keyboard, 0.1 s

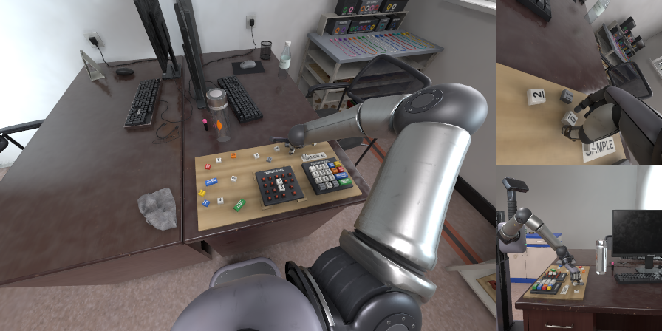R 189 545 463, 1 100 0, 42 0 91, 16, tips 13 19 105, 13 60 105, 6 37 62, -9 34 55. Base. Camera 572, 0 82 57, 100 0 0

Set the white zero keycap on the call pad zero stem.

> f1 x8 thumb 0 2 0 index 0 -1 0
